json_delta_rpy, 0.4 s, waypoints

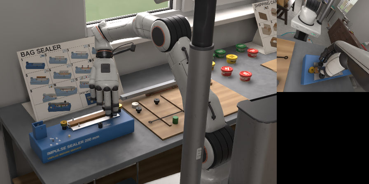R 529 136 103, 0 0 -100, -93 37 0, 25, tips 21 43 177, 34 89 178, 8 90 178, -14 57 92, -30 55 82. Base. Camera -729 631 887, 80 -39 -47, -43 -90 1

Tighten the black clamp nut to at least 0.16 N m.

{"arm": {"position": {"x": 0.2, "y": -0.4, "z": 1.2}, "rotation": {"roll": 0.0, "pitch": 0.1, "yaw": 18.8}, "grip": 0.19, "thumb": {"thumb_x": -0.1, "thumb_y": -0.3, "thumb_z": 0.0}, "index": {"index_x": 0.0, "index_y": 0.7, "index_z": 0.7}, "middle": {"middle_x": 1.0, "middle_y": 0.0, "middle_z": 0.0}, "ring": {"ring_x": 0.0, "ring_y": 0.2, "ring_z": 1.8}, "little": {"little_x": -0.1, "little_y": 0.6, "little_z": 2.5}}, "base": {"forward": 0.1, "left": 0.0, "turn_left": 0.0}}
